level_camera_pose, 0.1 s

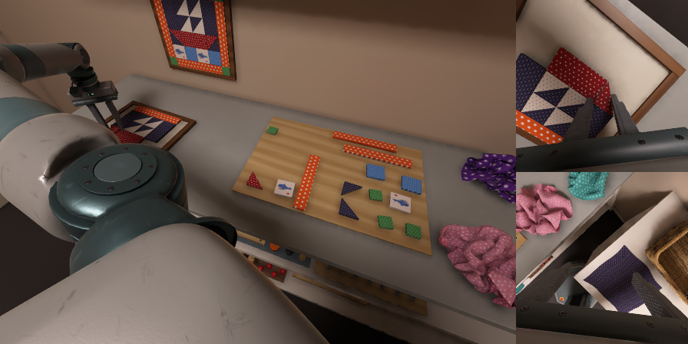R 540 307 -121, 0 100 0, 32 0 -95, 128. L -542 549 679, 0 100 0, -94 0 -34, 38. Base. Head 52 50. Camera 581, 0 77 64, 100 0 0
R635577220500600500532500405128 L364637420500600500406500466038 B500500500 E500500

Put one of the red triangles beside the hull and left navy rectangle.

L365638420500600500406500466030
